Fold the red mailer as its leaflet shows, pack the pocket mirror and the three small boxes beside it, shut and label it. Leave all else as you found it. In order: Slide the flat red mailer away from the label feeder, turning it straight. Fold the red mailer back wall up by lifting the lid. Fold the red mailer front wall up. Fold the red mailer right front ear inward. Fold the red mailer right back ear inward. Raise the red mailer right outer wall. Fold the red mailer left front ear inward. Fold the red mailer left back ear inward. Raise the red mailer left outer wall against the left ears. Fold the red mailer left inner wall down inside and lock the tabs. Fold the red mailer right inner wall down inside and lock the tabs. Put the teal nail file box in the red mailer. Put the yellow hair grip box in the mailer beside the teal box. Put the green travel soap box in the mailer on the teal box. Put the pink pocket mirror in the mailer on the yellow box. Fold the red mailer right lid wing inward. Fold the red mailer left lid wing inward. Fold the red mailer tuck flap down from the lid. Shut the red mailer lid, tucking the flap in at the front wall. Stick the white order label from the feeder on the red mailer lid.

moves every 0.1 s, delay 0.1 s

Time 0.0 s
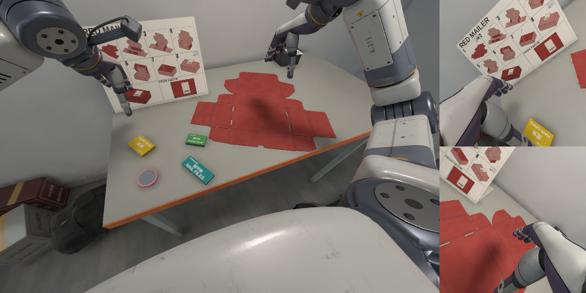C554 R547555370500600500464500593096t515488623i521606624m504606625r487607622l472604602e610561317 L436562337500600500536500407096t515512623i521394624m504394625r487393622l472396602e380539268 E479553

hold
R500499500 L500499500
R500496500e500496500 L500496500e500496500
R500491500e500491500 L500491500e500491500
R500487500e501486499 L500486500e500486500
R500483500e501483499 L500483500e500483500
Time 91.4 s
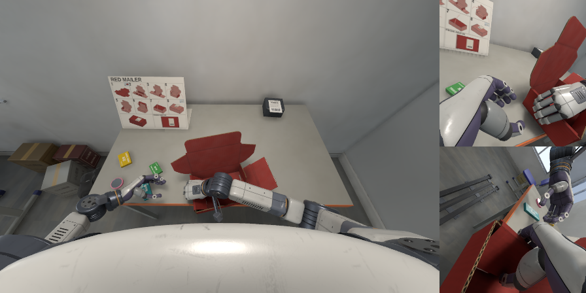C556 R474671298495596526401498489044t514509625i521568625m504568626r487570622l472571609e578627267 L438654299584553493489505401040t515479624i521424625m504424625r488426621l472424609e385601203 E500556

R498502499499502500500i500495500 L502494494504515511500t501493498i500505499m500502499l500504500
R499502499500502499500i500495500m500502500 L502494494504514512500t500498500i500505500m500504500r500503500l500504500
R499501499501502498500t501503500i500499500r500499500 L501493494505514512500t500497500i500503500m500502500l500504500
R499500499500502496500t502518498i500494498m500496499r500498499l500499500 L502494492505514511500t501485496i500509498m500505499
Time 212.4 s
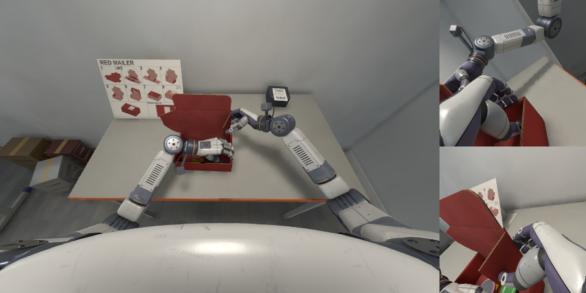C556 R508617357414550488486500599050t515512624i521577626m504577626r487578621l472580609e598617273 L507637327556583504418556492036t515479624i521428625m504427625r488427622l472425609e423630257 E500556

R500501502t501504500
Rt501504500
Rt501504500
hold
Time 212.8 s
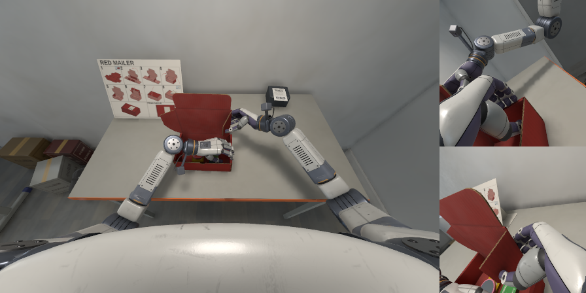C556 R508617357414550488486500599048t515514624i521577626m504577626r487578621l472580609e598617273 L507637327556583504418556492036t515479624i521428625m504427625r488427622l472425609e422630257 E500556

Rt501503500
Rt500501500i500494500m500495500r500495500l500493500 Lm500504502
R499502503t499500500
R498502503500501500500i500494500m500495500r500495500l500494500
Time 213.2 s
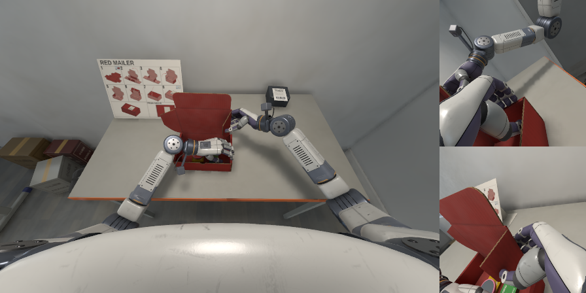C556 R508617357414550488486500599046t516516624i521577626m504577626r487578621l472579609e598617273 L507637327556583504418556492036t515479624i521428625m504427625r488427622l472425609e422630258 E500556

R497502503i500493500m500495500r500496500l500494500
R497503503500502500500i500493500m499495500r500496500l500495500 Lm501504502
R497503503i500498500m499495500r500496500l500494500
R497503503m500494500r500496500l500495500
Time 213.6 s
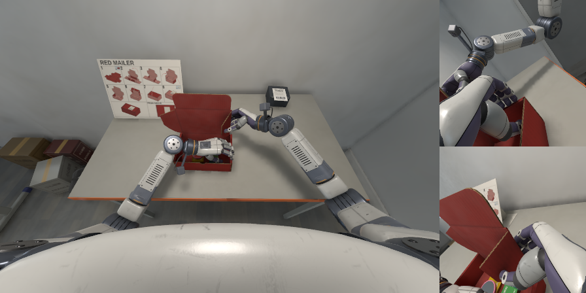C556 R507617357414550489487500599040t515514624i521569626m504570626r487571621l472570609e597617273 L507637327556583504418556492036t515479624i521428625m504427625r488427622l472425609e422630258 E500556

R497502503500501500500m500494500r500496500l500495500
R497502504500502500500t500503500i500498500m500499500r500495500l500496500
R497502503t501511499i500494499m500499499r500493500
R497502503499502500500
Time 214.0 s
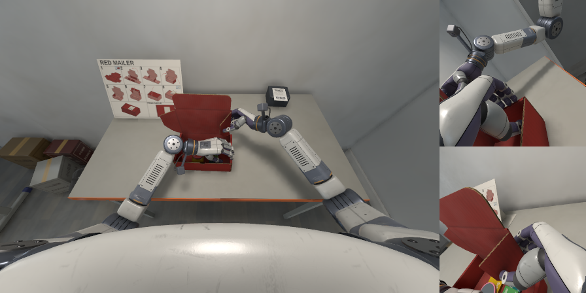C556 R506617358414550491489499599037t515514624i521568626m504564626r487566621l472564609e596618273 L507637327556583504418556491036t515479624i521428625m505427625r488427622l472425609e422630257 E500556

R497502503t501510499i500494499m500497499r500495500l500497500 Lm499504502
R497502503500501500500t500508499i500494498m500497499r500499500
R497502503500501500500t500509499i500493499m500496500r500498499l500497500
R497502503t500509499i500494499m500496500r500498499l500498500
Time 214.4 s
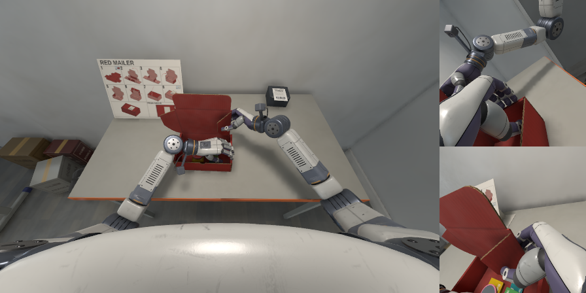C556 R504617358414550492491500600025t515521624i521562625m504562625r487560622l472560609e595618273 L507637327556583504418556491036t515479624i521428625m504428625r488427622l472425609e422630257 E500556

R497502502500501500500t500510498i500493498m500496499r500499500l500497500
R498502502500501500500t500511498i500492498m500495499l500497500
Rt500511498i500492498m500495499l500497500
Rt500510498r500499500 Lm500504502
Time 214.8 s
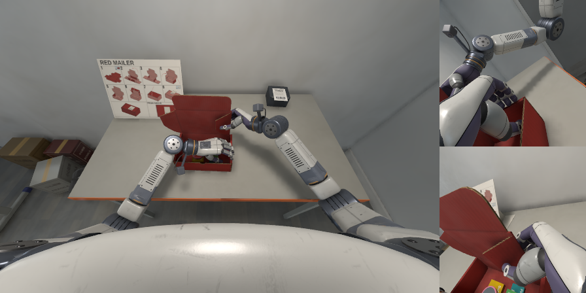C556 R503618359414550494493499600014t515528623i521557624m504558624r487559621l472557609e593619273 L507637327556583504418556492036t515479624i521428625m504428625r488427622l472425609e423630257 E500556

Rt500510497i499492498m501495498l500497500
Rt500510497i499492498m501494498r500498500l500496500
R501502501t500507498i500494498m500496499r500499500l500498500 Lt500505500i500495500m500499502r500495500l500495500
R504502500t500502499i500499499m500499500r500501500l500501500 Lm500498502
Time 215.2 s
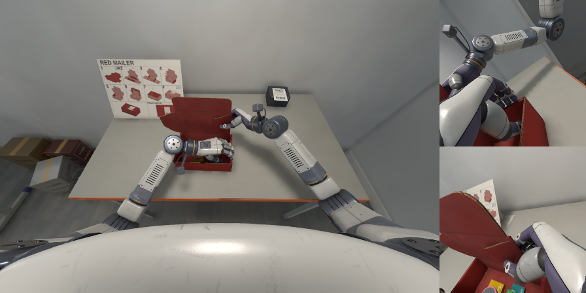C556 R503618359414550494493499600005t515533623i520553624m504554624r487558621l472553609e593619273 L507637327556583504418556492036t515479624i521428625m504427626r488427622l472425609e422630257 E500556

R508502498t500499500i500502500m499503500r500502500l500504500 Lm500497502
R511502496t500497500i500505500m500505500r500504500l500506500 Lm500497502
R514502495t500495500i500506500m500506500r500506500l500506500
R520503495t500488500i500516500m500516500r500513500l499514501 L502508500
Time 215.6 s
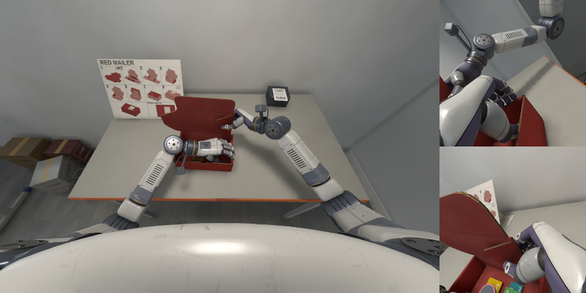C556 R505617357414550494493499600011t515531623i521556624m504557624r487559621l472556609e595619272 L507638327556583503417556491046t515483624i521423625m504422626r488422622l473420609e423630257 E500556

R526502495t500487501i500517500m500516500 L502503500
R532502495t500488501i500516500m500515500l500510500 L501490500m499505500
R534501492502498499500t500494501i500508500m500504501l501507499 L498479499497499502500m499506499
R527502480506495498500t500503501i500499501m500498501 L484475500494496500500m500502498
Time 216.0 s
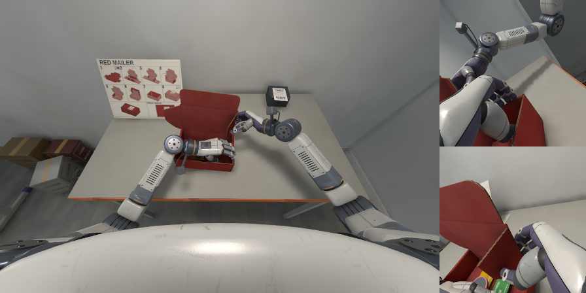C556 R515618355414550494493500600043t515517624i521575624m504575624r487572621l471570610e603616266 L507637326554584502416554491047t515483624i521422625m504421627r488422622l473420609e422630257 E500556

R517502467511491496500t500506501i500495501 L467480502491493498500
R510503459513489495500t500506500 L453487504488491497500m500499499
R508503458514488495500m500499500 L448491505486490496500m500499500
R507504460513488495500 L447493506485489496500
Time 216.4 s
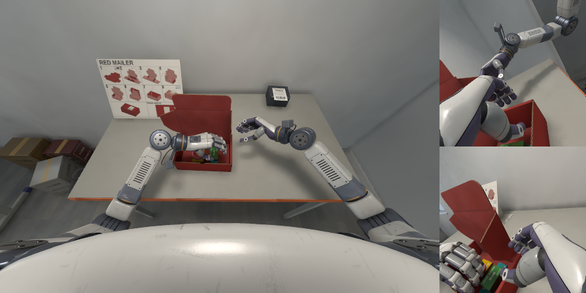C556 R523619345416554492484490598039t515519625i521574625m504573625r487572621l472575609e613612256 L498629326555583498418554480046t515484624i521422625m504424625r488422622l473420609e415628256 E500556

R503504463514488495500 L446493506485489497500e477492485
R487504472514488495500 L446494506485489497500
R470506482514488495500 L445494507485489496500
R458506490514488495500 L446496510485489496500
